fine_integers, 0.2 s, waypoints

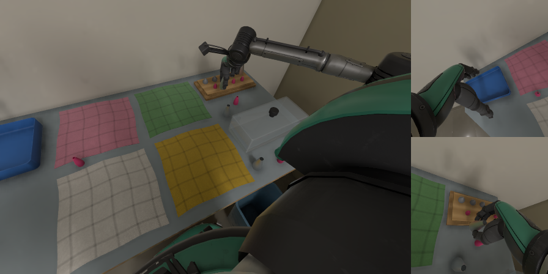R 508 -452 87, -1 -1 -100, 81 -59 0, 21, tips 15 29 124, 24 66 125, 7 64 125, -10 43 57, -22 41 52. L 546 241 276, 0 0 -100, -100 0 0, 96, tips 15 12 123, 21 -106 124, 4 -106 125, -13 -107 122, -28 -104 102. Base. Head -36 49. Camera 109 -46 482, 45 -38 -80, -58 -81 6
50833,-45176,8660,27993,14225,-175,2118,1475,2862,12418,2369,6589,12508,662,6373,12513,-1013,4279,5661,-2189,4127,5152,54586,24088,27624,22196,-22200,-34,9600,1507,1198,12309,2112,-10565,12424,395,-10619,12530,-1257,-10691,12154,-2810,-10440,10221,0,0,0,-6208,8484

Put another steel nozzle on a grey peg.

52825,-48338,8831,27553,15068,-20,667,1547,3586,12246,2281,6100,12401,582,6107,12419,-1021,4281,5658,-2159,4125,5146,54594,24088,27619,22194,-22200,-37,9600,1506,1198,12309,2112,-10565,12424,395,-10619,12530,-1257,-10691,12154,-2810,-10440,10221,11,-5,1,-6206,8483
